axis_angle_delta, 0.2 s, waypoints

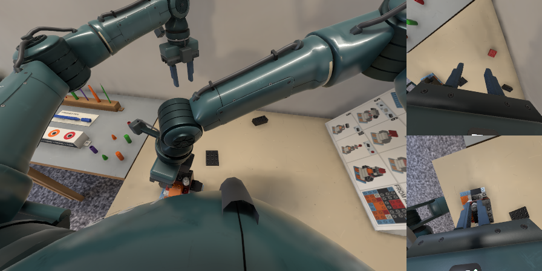R 265 136 127, 2 28 -96, 100 -5 0, 15. L 581 167 210, -1 -2 -100, 72 -69 1, 49. Base. Head 10 50. Camera 105 13 493, 63 11 -77, 17 -99 0

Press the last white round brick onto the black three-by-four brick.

right position: -0.1 0.0 -0.6; rotation: 0.51 0.86 0.09 0.2; gripper: 0.0
left position: 0.0 0.0 0.0
base: 0.0 0.0 0.0
